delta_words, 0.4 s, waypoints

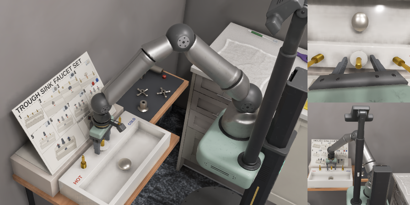R -113 1283 1094, 0 100 0, -40 0 -92, 71. Camera 1382, 5 69 72, 100 -7 0

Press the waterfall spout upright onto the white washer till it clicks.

R right 2 up 50 away 7 tipaway 0 close 21
